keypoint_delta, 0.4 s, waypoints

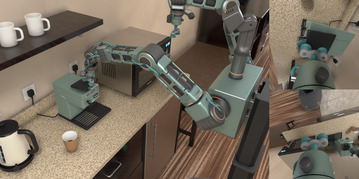R 210 520 1250, 0 100 0, -56 0 -83, 40. L -249 770 1194, -25 96 17, -79 -30 53, 40. Camera 1073, 0 57 82, 100 -1 0

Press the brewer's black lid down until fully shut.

R500500499 L497536502505504497505501497
